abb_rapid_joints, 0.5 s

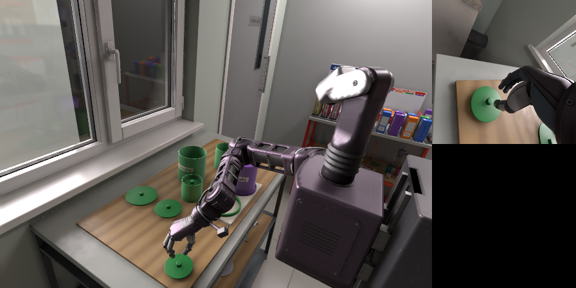R joints 77 20 -99 129 33 -71 72, 366 98 73, 5 6 -100, 70 71 8, 22, tips 12 22 105, 20 57 105, 6 57 105, -8 34 55, -18 32 50. Torso joints 666. Base. Camera 53 504 667, 44 -79 -43, -85 -52 9
MoveAbsJ [76.9,20.2,-99.3,128.8,32.7,-71.2,72.4], vmax, fine, tool0;
g_MoveTo 22.3;
Set_thumb [12.4,22.0,104.5];
Set_index [19.8,56.9,105.5];
Set_middle [5.7,56.9,104.8];
Set_ring [-8.2,34.1,55.2];
Set_little [-18.0,32.5,49.9];
Set_torso [665.8];
Set_base [0.0,0.0,0.0];

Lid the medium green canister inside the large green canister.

MoveAbsJ [73.3,20.1,-102.7,126.1,27.0,-68.7,72.9], vmax, fine, tool0;
g_MoveTo 22.5;
Set_thumb [12.5,21.6,104.5];
Set_index [19.8,57.0,105.4];
Set_middle [5.7,57.0,104.8];
Set_ring [-8.2,34.1,55.1];
Set_little [-17.7,32.5,49.4];
Set_base [0.0,-0.1,0.0];
